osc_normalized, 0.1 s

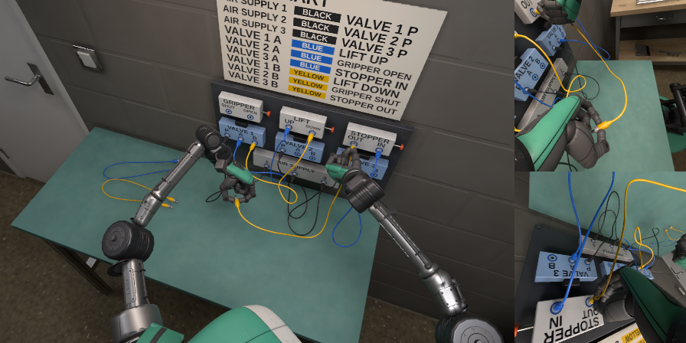R 715 -60 342, 100 -1 -1, 0 59 -81, 0, tips 15 41 124, 24 61 126, 6 50 125, -10 41 61, -21 41 54. L 529 212 221, -45 6 -89, -47 84 29, 2, tips 18 -34 106, 18 -58 108, 6 -45 63, -10 -42 57, -22 -42 51. Base. Camera 42 -32 1104, 56 20 -80, 34 -94 -1

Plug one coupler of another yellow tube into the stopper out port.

[0.015, 0.002, 0.001, 0.000, 0.000, 0.000, 1.00, 0.000, 0.000, 0.000, 0.000, 0.000, 0.000, 0.000, 0.000, 0.000, 0.000, 0.000, 0.000, 0.000, 0.000, 0.000, 0.000, 0.000, 0.000, 0.000, 0.000, 0.000, 1.00, 0.000, 0.000, 0.000, 0.000, 0.000, 0.000, 0.000, 0.000, 0.000, 0.000, 0.000, 0.000, 0.000, 0.000, 0.000, 0.000, 0.000, 0.000]
